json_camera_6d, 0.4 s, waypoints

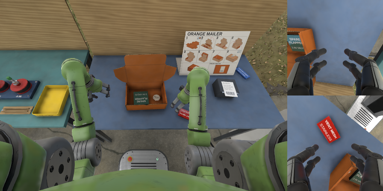R 222 51 708, 0 49 87, -81 51 -29, 84, tips 19 -50 146, 18 50 146, -18 50 147, -18 -50 146. L -240 -12 689, 8 33 94, -100 8 6, 45, tips 19 31 146, 18 -30 147, -18 -31 147, -18 30 147. Base. Head 0 60. Camera 1516, 0 -50 -87
{"right": {"position": [0.222, 0.051, 0.708], "rotation": [0.582, 0.708, -0.400, -0.813, 0.506, -0.287], "gripper": 0.084, "thumb": [0.019, -0.050, 0.146], "index": [0.018, 0.050, 0.146], "middle": [-0.018, 0.050, 0.147], "ring": [-0.018, -0.050, 0.146]}, "left": {"position": [-0.240, -0.012, 0.689], "rotation": [0.057, 0.941, -0.333, -0.995, 0.080, 0.056], "gripper": 0.045, "thumb": [0.019, 0.031, 0.146], "index": [0.018, -0.030, 0.147], "middle": [-0.018, -0.031, 0.147], "ring": [-0.018, 0.030, 0.147]}, "base": [0.000, 0.000, 0.000], "head": [0.000, 1.048]}

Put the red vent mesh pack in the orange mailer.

{"right": {"position": [0.267, 0.101, 0.730], "rotation": [0.900, 0.380, -0.212, -0.435, 0.782, -0.446], "gripper": 0.085, "thumb": [0.019, -0.050, 0.146], "index": [0.018, 0.051, 0.146], "middle": [-0.018, 0.050, 0.147], "ring": [-0.018, -0.051, 0.146]}, "left": {"position": [-0.240, -0.012, 0.689], "rotation": [0.057, 0.941, -0.333, -0.995, 0.080, 0.055], "gripper": 0.045, "thumb": [0.019, 0.031, 0.146], "index": [0.018, -0.030, 0.147], "middle": [-0.018, -0.030, 0.147], "ring": [-0.018, 0.031, 0.147]}, "base": [0.000, 0.000, 0.000], "head": [0.002, 1.047]}
